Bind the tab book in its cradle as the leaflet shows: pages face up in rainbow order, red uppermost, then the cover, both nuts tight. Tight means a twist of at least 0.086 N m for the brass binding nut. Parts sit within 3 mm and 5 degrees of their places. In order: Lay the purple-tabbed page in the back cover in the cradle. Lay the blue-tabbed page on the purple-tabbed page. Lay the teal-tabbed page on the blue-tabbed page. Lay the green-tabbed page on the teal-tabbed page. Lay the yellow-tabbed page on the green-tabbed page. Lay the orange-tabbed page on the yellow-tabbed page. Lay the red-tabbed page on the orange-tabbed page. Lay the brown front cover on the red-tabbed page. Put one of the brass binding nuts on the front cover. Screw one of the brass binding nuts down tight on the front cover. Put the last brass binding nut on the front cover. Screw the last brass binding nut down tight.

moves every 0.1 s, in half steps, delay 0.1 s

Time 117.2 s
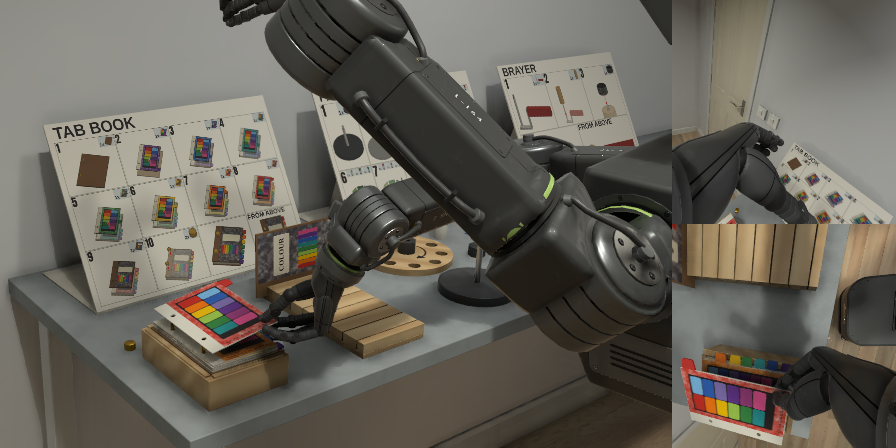C520 R484636529407537500537592512000t513536603i518544605m504545605r490539602l477541591e575593567 L480536556486553584599500517080t513510603i518411604m503410605r489410602l476412586e502528449

hold
R504500499
R504502499498498499500
R502506499
R502508501
R502508501
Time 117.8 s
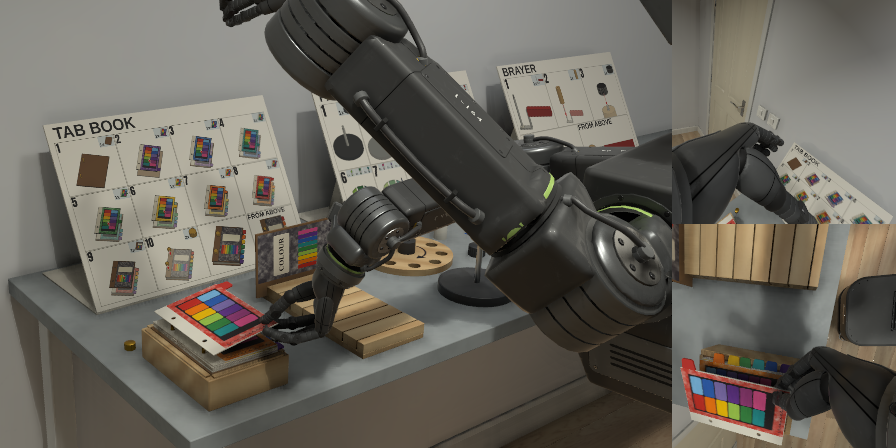C520 R484637529407537499537592511000t513536603i518544605m504545605r490539602l477541591e575593567 L480536556486553584599500517080t513510603i518411604m503410605r489410602l476412586e502528449

R502508501502500499500
R502504499505500495500
R501500496506500493500
R501498498506500493500
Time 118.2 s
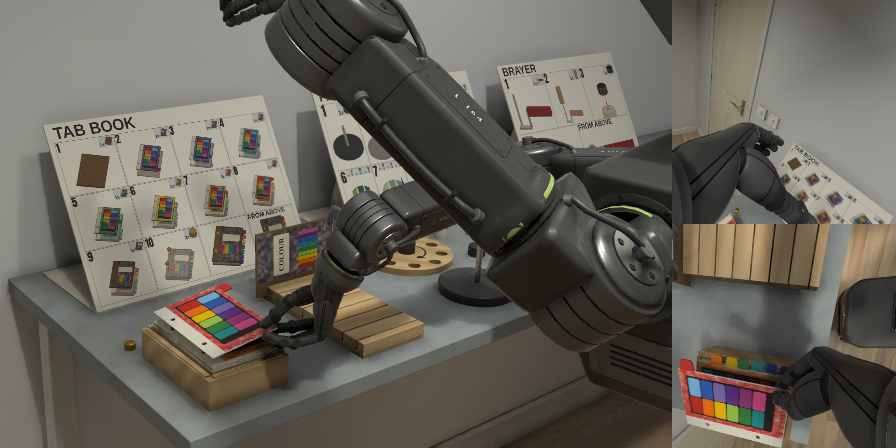C520 R484638529408539500538591513000t513536603i518544605m504545605r490539602l477541591e575594566 L480536556486553584599500517080t513510603i518411604m503410605r489410602l476412586e502528449

R501498498
hold
hold
Rt503526485i497477487
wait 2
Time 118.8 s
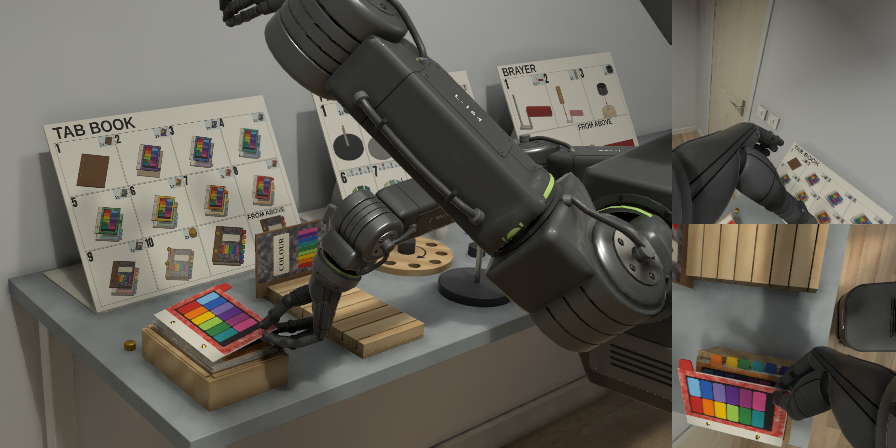C520 R484638529409541501541590515000t513536603i518544605m504545605r490539602l477541591e573593565 L480536556486553584599500517080t513510603i518411604m503410605r489410602l476412586e502528449

Rt501514494i498488495m500495498
Rt500501500i500501500m500499500
Rt500499500m500501500r500501500l500501500
Rt500499500i502501500m500502500r500502500l500502500
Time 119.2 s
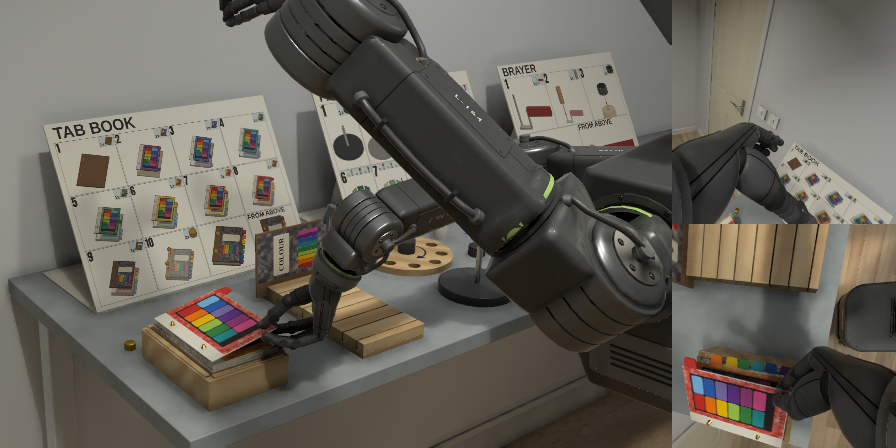C520 R484638529409541501541590515000t513535603i517546606m504545605r490539602l477541591e573593565 L480536556486553584599500517080t513510603i518411604m503410605r489410602l476412586e502528449

Rt500498499i501501499m500502499r500503500l500503500
Rt500498499i500502499m500503499r500504500l500504500
Rm500502500
hold
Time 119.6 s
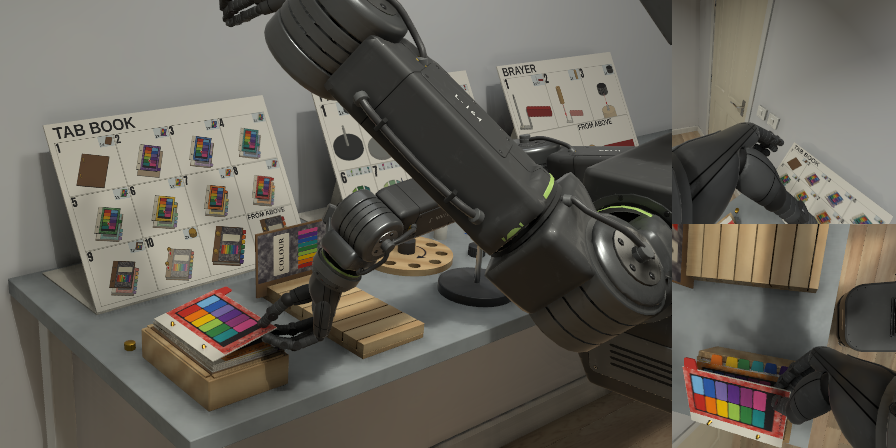C520 R484638529409541501541590515002t513533603i518547605m504548605r490542602l477544591e573593565 L480536556486553584599500517080t513510603i518411604m503410605r489410602l476412586e502528449

R508502500
R519504499
R527510499
R533514499
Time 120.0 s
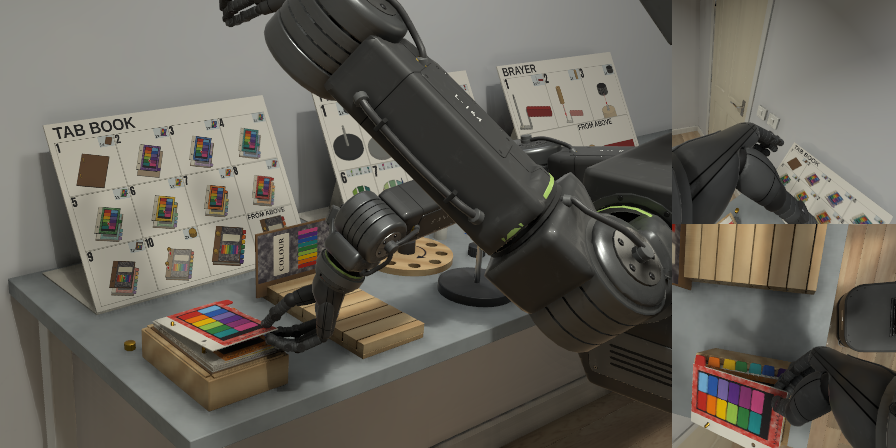C520 R486639529409541501541590515003t513532602i518548605m504548605r490543602l477545591e574593566 L480536556486553584599500517080t513510603i518411604m503410605r489410602l476412586e502528449

R537508500500498500500t500497501i500503500m500502500r500507500l499506500e518492519
R546496500504496499500t500496502r500508500e517470523
R541480501511488499500m500502500l499506500e513454522
R529466501521480499500l501504500e504436516
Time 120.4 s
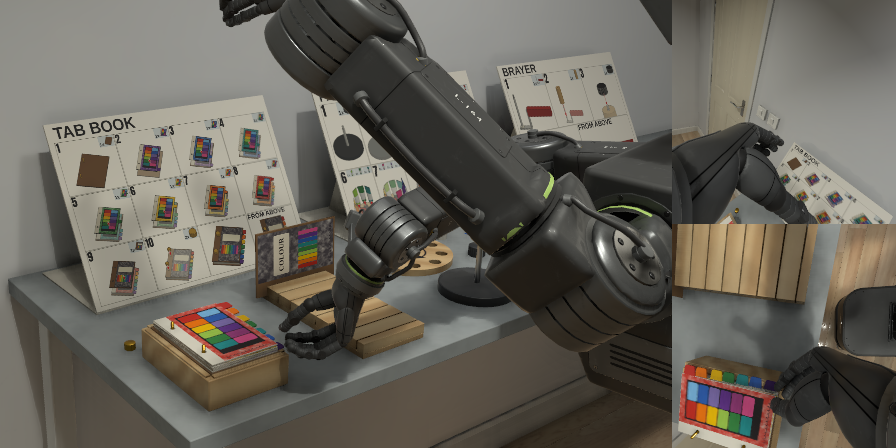C520 R492640529409541500540590517008t513529604i518551605m504550605r490550602l476550591e577592569 L480536556486553584599500517080t513510603i518411604m503410605r489410602l476412586e502528449

R515456512527472501500t500499500e501426511
R509454529531468500500t500499500
R511458553533468500500
R516462573533468500500
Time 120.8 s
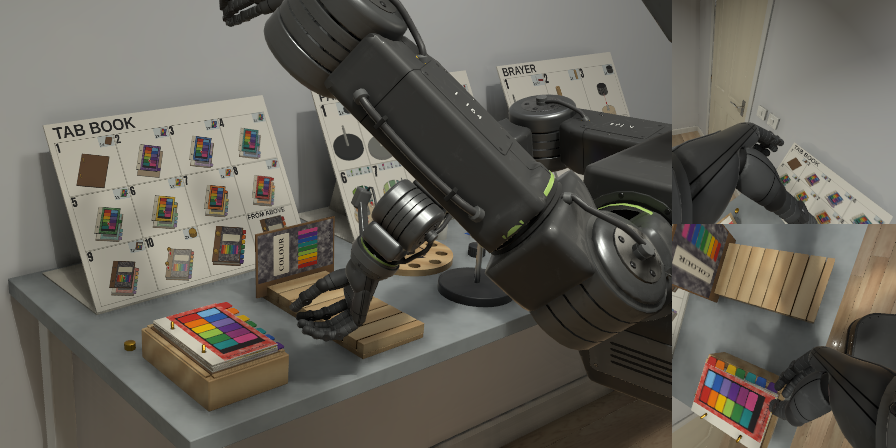C520 R495632532409541491535586538010t513528604i518551605m504551605r490551602l477553591e579580572 L480536555486553584599500517080t513510603i518411604m503410605r489410602l476412586e502527449

R518464588533468500500
R519466594533468500500
R520468596533468500500
R520468594533468500500
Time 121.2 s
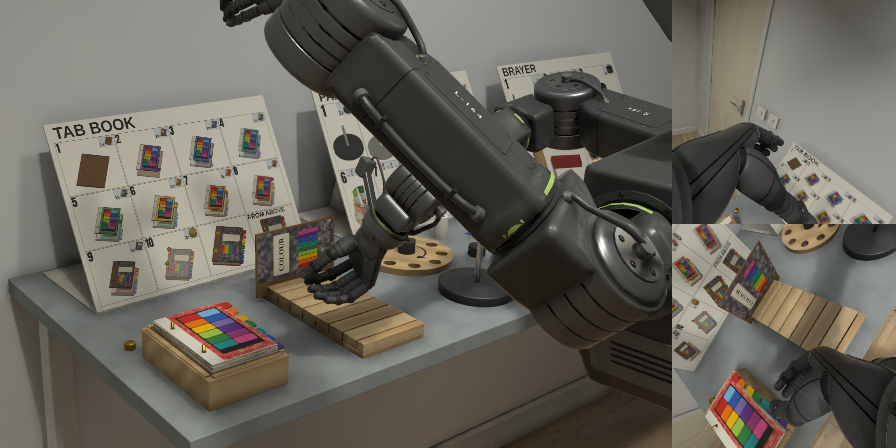C520 R498627547412544482525575561011t513528604i518551605m504551605r490551602l477553591e588573579 L480536556486553584599500517080t513510603i518411604m503410605r489410602l476412586e502527449

R519470592535468501500
R519472592535468501500
R518476590533468500500
R518478588533468500500
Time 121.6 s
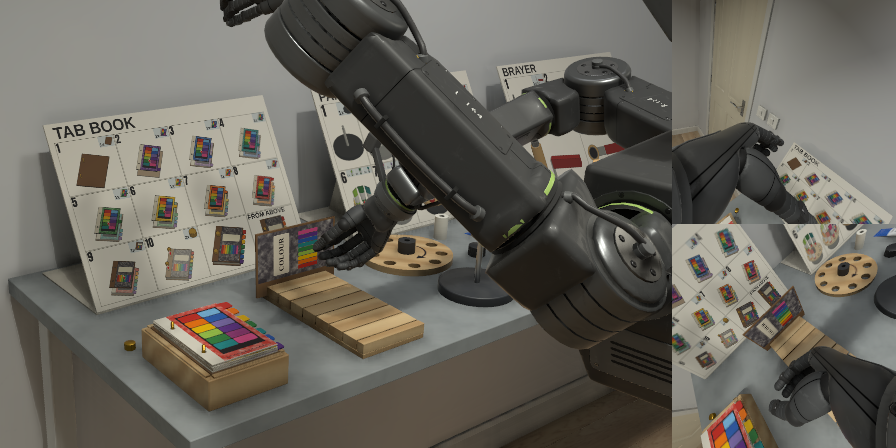C520 R501622564416548474511561579011t513528604i518551605m504551605r490551602l477553591e600568584 L480536556486553584599500517080t513510603i518411604m503410605r489410602l476412586e502527449

R517482583533468500500
R517484583532468502500
R516488579532468502500
R515492576534468503500
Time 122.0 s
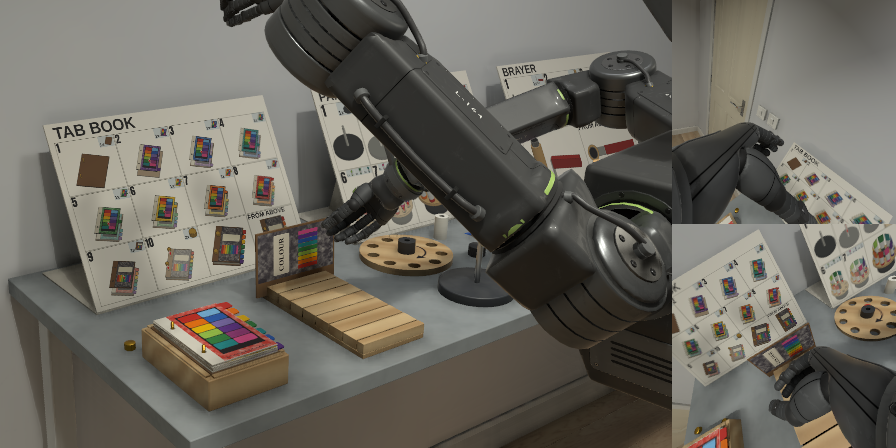C520 R504619579422554468493544590011t513528604i518551605m504551605r490551602l477553591e610566587 L480536556486553584599500517080t513510603i518411604m503410605r489410602l476412586e502527449

R515496574535468501500
R515498574535468501500
R514498572533468500500
R515500570533468500500
